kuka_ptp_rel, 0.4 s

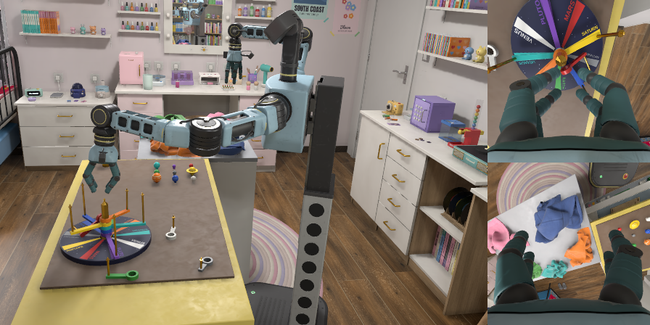R joints 15 130 -8 102 -51 91 94, 354 -442 371, 0 0 -100, 0 100 0, 112, tips 19 -66 131, 19 66 131, -19 66 131, -19 -66 131. L joints 79 63 -73 70 -105 93 30, 532 499 183, 7 13 -99, 90 42 11, 24, tips 18 20 131, 19 -20 131, -19 -20 131, -19 20 131. Torso joints 726. Base. Camera -134 1639 766, 18 -92 -36, -98 -22 5

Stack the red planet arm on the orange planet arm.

L: PTP_REL {A1 -1.74, A2 -1.24, A3 -0.55, A4 2.32, A5 -4.09, A6 -2.52, A7 16.01}
L: GRIP(37.5)
L: SET_thumb({thumb_x 0.0, thumb_y 5.4, thumb_z 0.0})
L: SET_index({index_x 0.0, index_y -4.8, index_z 0.1})
L: SET_middle({middle_x 0.0, middle_y -6.0, middle_z 0.1})
L: SET_ring({ring_x 0.0, ring_y 5.6, ring_z 0.1})
